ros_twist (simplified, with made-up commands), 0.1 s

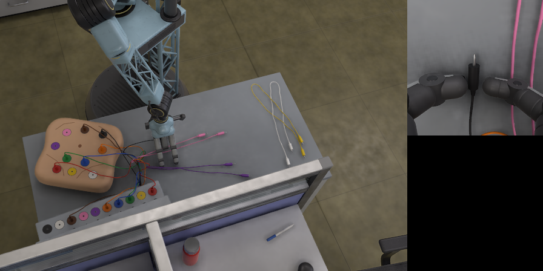R 289 491 3, 1 2 -100, 52 85 2, 16, tips 0 -21 157, 30 124 157, 0 18 160, -30 125 156. Base. Camera 952 1186 1811, -39 -28 -88, -67 74 6

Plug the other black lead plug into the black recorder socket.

twist: {linear: {x: 0.000, y: 0.000, z: 0.000}, angular: {x: 0.00, y: 0.00, z: 0.00}}
gripper: {position: 0.016}
thumb: {thumb_x: 0.000, thumb_y: 0.000, thumb_z: 0.000}
index: {index_x: 0.000, index_y: 0.000, index_z: 0.000}
middle: {middle_x: 0.000, middle_y: 0.000, middle_z: 0.000}
ring: {ring_x: 0.000, ring_y: 0.000, ring_z: 0.000}
cmd_vel: {linear: {x: 0.000, y: 0.000}, angular: {z: 0.00}}
